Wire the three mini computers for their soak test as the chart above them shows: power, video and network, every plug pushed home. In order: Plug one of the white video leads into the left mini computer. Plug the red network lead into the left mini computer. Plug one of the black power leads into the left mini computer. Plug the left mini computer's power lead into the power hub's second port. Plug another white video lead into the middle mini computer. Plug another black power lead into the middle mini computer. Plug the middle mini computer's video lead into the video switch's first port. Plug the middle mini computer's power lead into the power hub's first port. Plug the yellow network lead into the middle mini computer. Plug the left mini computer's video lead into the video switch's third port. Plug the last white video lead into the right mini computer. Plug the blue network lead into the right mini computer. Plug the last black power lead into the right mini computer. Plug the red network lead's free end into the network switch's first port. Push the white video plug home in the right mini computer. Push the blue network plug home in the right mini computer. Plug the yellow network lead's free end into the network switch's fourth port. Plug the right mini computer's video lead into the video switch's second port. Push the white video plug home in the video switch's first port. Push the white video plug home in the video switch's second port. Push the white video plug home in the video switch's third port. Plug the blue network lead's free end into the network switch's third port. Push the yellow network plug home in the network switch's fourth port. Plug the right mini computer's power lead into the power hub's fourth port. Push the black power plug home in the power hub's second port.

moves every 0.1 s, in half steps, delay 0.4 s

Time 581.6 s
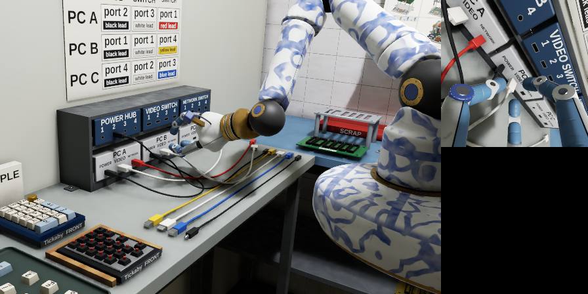C516 R478566502430543558539455580029t500478646i519511647m480512647e557475501

R575472587478548486500e556456462
R573478590477548490500e548470473
R572484594476546492500e540484490
R570488596478546493500e534496505
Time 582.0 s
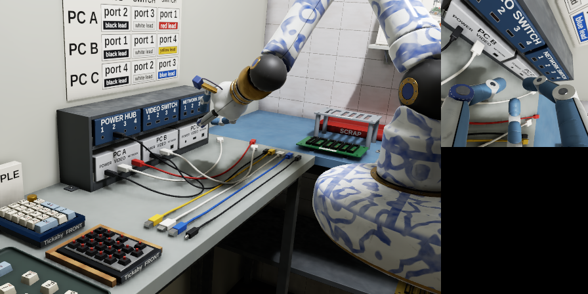C516 R495556517459558570560459569028t500478646i519511647m481511647e571458491

R569494597476548495500e527510520
R568498596475550496500e523520532
R561502591473550500500e519530544
R556506585473552502500e513538550
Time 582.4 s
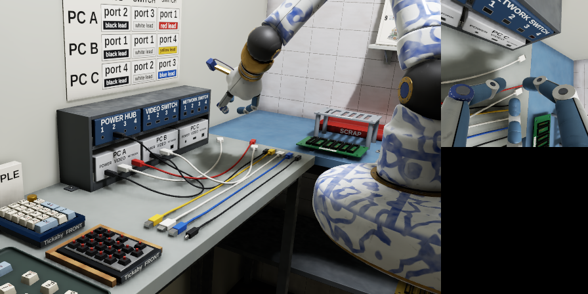C516 R511553536486572568578466553028t500478646i519511647m481511647e580454488

R546508572474552505500e507544550
R533506555475550506500
R521504536478544506500
R510504517482538507500
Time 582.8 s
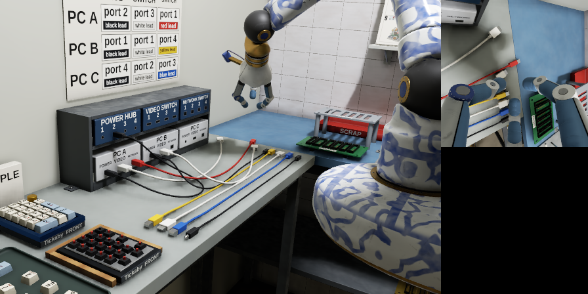C516 R523554553506583556591472531028t500478646i519511647m481511647e584458494

R504502505492522504500
R502500501499508502500
hold
R500500500500500500500
